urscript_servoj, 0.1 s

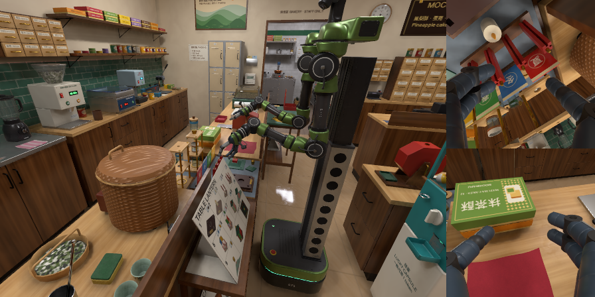R joints 24 -8 118 48 -72 52, 571 -337 1139, 82 -24 -53, -20 -97 14, 65, tips 0 -42 145, 12 41 146, -12 41 146. L joints -15 -12 117 124 66 80, 518 227 1077, 50 15 -86, 50 76 42, 62, tips 0 40 145, 12 -39 146, -12 -39 146. Torso joints 818. Base. Camera 298 1261 1611, 20 -88 -42, -97 -22 1
servoj([0.4190, -0.1335, 2.0580, 0.8370, -1.2601, 0.9103]) # right
rq_move(123) # right
set_thumb([0.000, -0.042, 0.145]) # right
set_index([0.012, 0.041, 0.146]) # right
set_middle([-0.012, 0.041, 0.146]) # right
servoj([-0.2675, -0.2052, 2.0418, 2.1594, 1.1601, 1.3902]) # left
rq_move(129) # left
set_thumb([0.000, 0.040, 0.145]) # left
set_index([0.012, -0.039, 0.146]) # left
set_middle([-0.012, -0.039, 0.146]) # left
set_torso([0.818])
set_base([0.000, 0.000, 0.0000])

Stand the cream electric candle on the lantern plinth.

rq_move(122) # right
servoj([-0.1909, -0.0079, 1.8810, 2.3666, 1.5234, 1.3426]) # left
set_index([0.012, -0.039, 0.147]) # left
set_middle([-0.012, -0.039, 0.147]) # left
